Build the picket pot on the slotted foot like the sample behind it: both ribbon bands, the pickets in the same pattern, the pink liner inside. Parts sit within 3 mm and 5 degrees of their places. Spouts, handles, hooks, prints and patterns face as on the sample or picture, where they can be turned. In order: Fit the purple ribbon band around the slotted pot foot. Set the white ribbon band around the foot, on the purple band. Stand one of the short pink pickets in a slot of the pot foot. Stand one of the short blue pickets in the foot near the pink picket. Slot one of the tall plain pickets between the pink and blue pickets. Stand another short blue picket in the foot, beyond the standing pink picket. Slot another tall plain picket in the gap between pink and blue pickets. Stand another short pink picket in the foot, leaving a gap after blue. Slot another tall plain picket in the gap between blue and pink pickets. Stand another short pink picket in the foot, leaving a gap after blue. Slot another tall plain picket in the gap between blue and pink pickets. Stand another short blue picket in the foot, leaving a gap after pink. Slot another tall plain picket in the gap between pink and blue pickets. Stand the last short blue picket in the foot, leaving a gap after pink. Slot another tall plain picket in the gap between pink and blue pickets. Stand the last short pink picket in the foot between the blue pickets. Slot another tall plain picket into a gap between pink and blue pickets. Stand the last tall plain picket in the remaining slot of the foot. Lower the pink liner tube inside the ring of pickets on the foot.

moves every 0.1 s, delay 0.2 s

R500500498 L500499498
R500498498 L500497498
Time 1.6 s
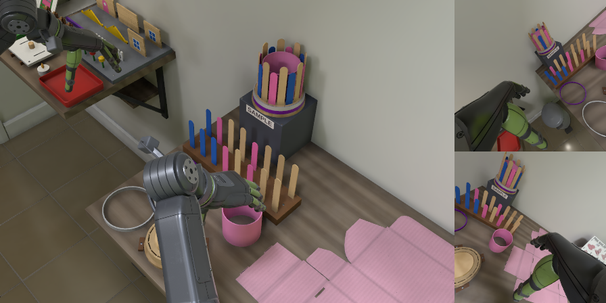C547 R497691387500600500579500561096t515488623i521606624m504606625r487607622l472604602e489679304 L425679472500600499421500438096t515512623i521394624m504394625r487393622l472396602e347676456

R500493498e499491506 L500493498e495496501
R500487499e499484506 L500486499e494489501
R500480499e499478506 L500480499e494482500
R500476498e498476507 L500476498e496480500
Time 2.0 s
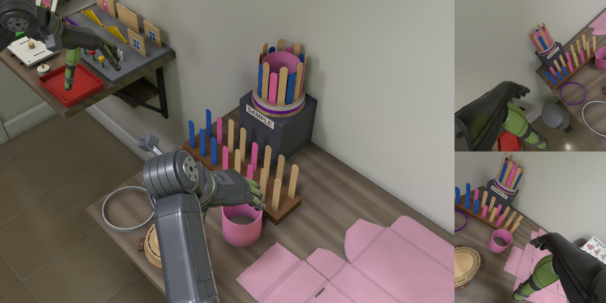C547 R497688387500600500579500561096t515488623i521606624m504606625r487607622l472604602e489676304 L425676472500600499421500438096t515512623i521394624m504394625r487393622l472396602e347673456

R499472498e498473508 L500472498e498478500
R499475499e498474507 L500474498e497479500
R500481499e499478506 L500480498e495482501
R500481498e499478506 L500480498e495482501
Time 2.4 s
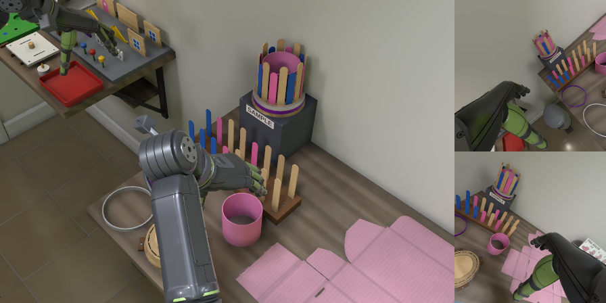C547 R497677387500600500579500561096t515488623i521606624m504606625r487607622l472604602e489666304 L425665472500600499421500438096t515512623i521394624m504394625r487393622l472396602e347662455

R500477498e499476507 L500476499e495480501
R500477498e499475507 L499477498e495480501
R500478498e499476507 L499478498e494480501
R500477498e498475506 L500477498e495479500
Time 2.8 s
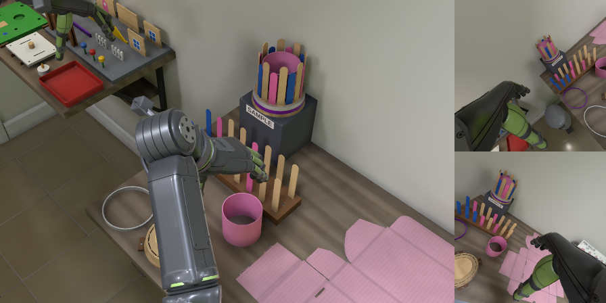C547 R497668387500600500579500561096t515488623i521606624m504606625r487607622l472604602e489657304 L425655472500600499421499438096t515512623i521394624m504394625r487393622l472396602e347653455

R499481498e498478507 L500480498e496483500
R499484498e499482507 L500483498e496487501
R500483498e499480507 L500482498e495485501
R500483499e499479506 L500482498e493483501
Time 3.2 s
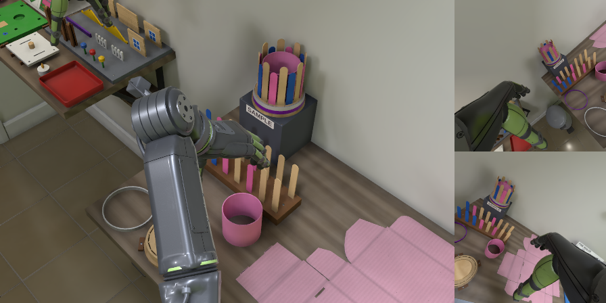C547 R497659387500600500579500561096t515488623i521606624m504606625r487607622l472604602e489648304 L425647472500600499421499438096t515512623i521394624m504394625r487393622l472396602e347645455

R500487498e499483506 L500487498e492487501
hold
hold
hold
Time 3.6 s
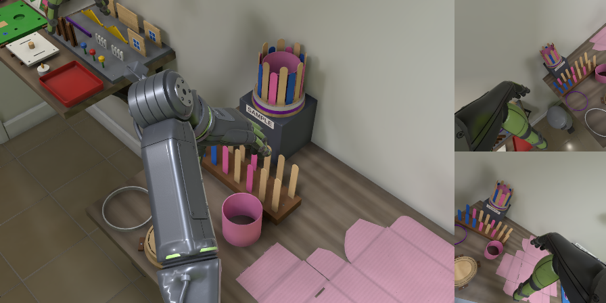C547 R497654387500600500579500561096t515488623i521606624m504606625r487607622l472604602e489642303 L425642472500600499421500438096t515512623i521394624m504394625r487393622l472396602e347638456

hold
L500498498
hold
B503494502
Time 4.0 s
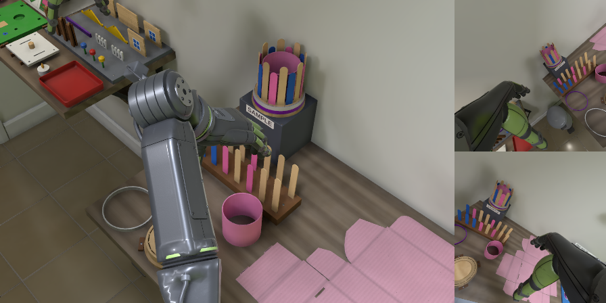C547 R497654387500600500579500561096t515488623i521606624m504606625r487607622l472604602e489643303 L425642472500600499421499438096t515512623i521394624m504394625r487393622l472396602e347639455

B508483506
L502499497 B514470512
B520459516
B524450518
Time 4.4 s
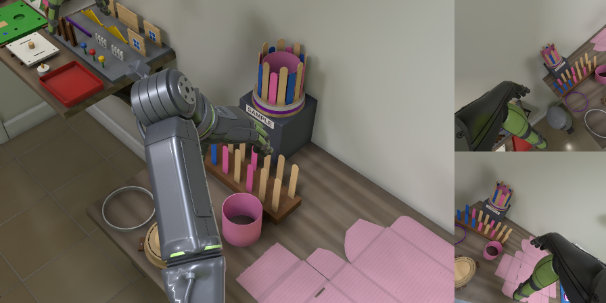C547 R501654387501600499578500563096t515488623i521606624m504606625r487607622l472604602e496643302 L427642470500600499422500437096t515512623i521394624m504394625r487393622l472396602e351638452

B526444519
B527443522
B526447521
B523454518
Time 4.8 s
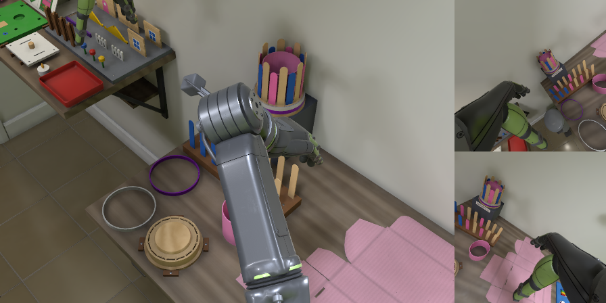C547 R523654382500600500574500567096t515488623i521606624m504606625r487607622l472604602e519642300 L444642461499600499426499433096t515512623i521394624m504394625r487393622l472396602e365639439

B518463515
B513473511
B507485506
hold
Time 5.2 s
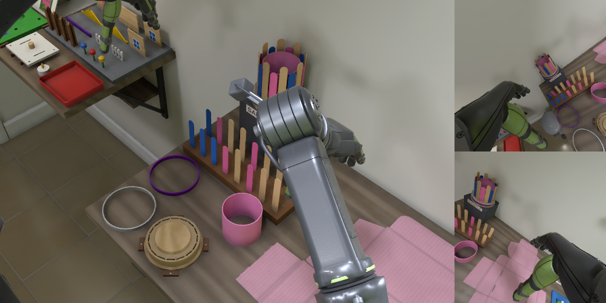C547 R537654381500600500571500571096t515488623i521606624m504606625r487607622l472604602e537642299 L454642456500600499429499429096t515512623i521394624m504394625r487393622l472396602e376639431

hold
hold
hold
hold
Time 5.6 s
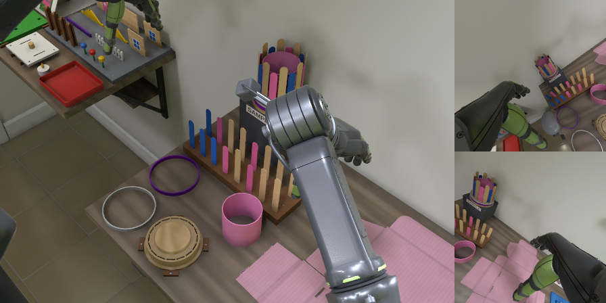C547 R536654381500600500571500571096t515488623i521606624m504606625r487607622l472604602e539642299 L454642456500600499430500429096t515512623i521394624m504394625r487393622l472396602e377639430

hold
hold
hold
Lt500501500i500498500
